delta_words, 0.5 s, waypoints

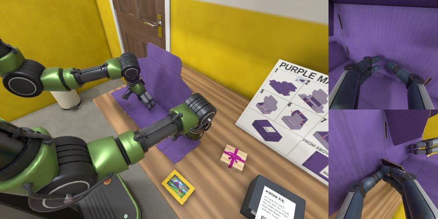R 43 520 407, -35 69 63, -44 -72 54, 0, tips 0 -4 145, 12 4 146, -12 5 146. L -94 526 543, 41 90 -17, -60 41 69, 12, tips 0 15 145, 12 -14 147, -12 -14 147. Base. Camera 1371, -2 71 70, 100 3 0

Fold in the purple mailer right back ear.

R left 59 up 1 away 60 tipnear 3 cw 13 tipright 14t500501500i500499499m500499500 L left 3 down 12 tipleft 1 open 27t500527505i500500500m500500500 B500500500
